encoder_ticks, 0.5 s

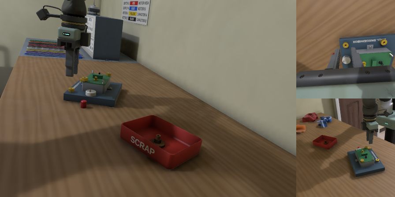R joints -51 41 -29 89 22 56 39, 529 295 88, 0 0 -100, 41 91 -1, 27. Torso joints 452. Camera 449 -385 256, 42 85 -32, 91 -40 14
1471,2515,1720,3065,2303,2681,2491,27,452

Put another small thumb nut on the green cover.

1486,2554,1744,3086,2325,2614,2474,27,452
